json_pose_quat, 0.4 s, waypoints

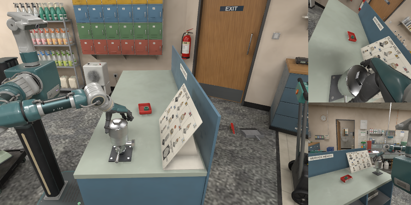R 523 -239 183, -1 -1 -100, 55 84 -1, 96, tips 15 -17 120, 21 109 123, 4 111 123, -13 112 119, -28 107 100. Base. Camera 699 -910 648, 0 89 -46, 100 0 -1
{"arm": {"position": [0.523, -0.239, 0.183], "rotation": [0.002, -0.287, -0.958, 0.006], "gripper": 0.096, "thumb": [0.015, -0.017, 0.120], "index": [0.021, 0.109, 0.123], "middle": [0.004, 0.111, 0.123], "ring": [-0.013, 0.112, 0.119], "little": [-0.028, 0.107, 0.100]}, "base": [0.000, 0.000, 0.000]}

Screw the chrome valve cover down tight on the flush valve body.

{"arm": {"position": [0.525, -0.239, 0.183], "rotation": [0.002, 0.125, -0.992, 0.006], "index": [0.021, 0.113, 0.120], "little": [-0.028, 0.110, 0.099]}}
